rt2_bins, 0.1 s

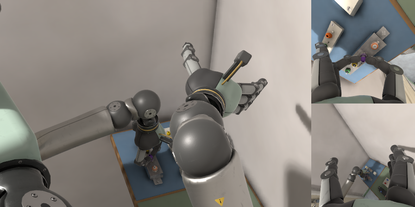R 503 -108 1345, 73 62 -29, 50 -77 -40, 126, tips 0 -75 145, 23 74 147, 0 74 147, -23 74 147. L 532 176 813, 8 3 -100, -93 -36 -9, 9, tips 0 14 128, 23 -92 138, 0 -12 130, -23 -93 137. Base. Camera 16 -624 1902, 41 62 -67, 84 -55 1

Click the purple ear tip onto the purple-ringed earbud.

0 128 128 128 128 128 128 0 128 128 128 128 128 128 128 128 128 128 128 128 128 128 128 128 128 128 243 128 128 128 128 128 128 128 128 128 128 128 128 128 128 128
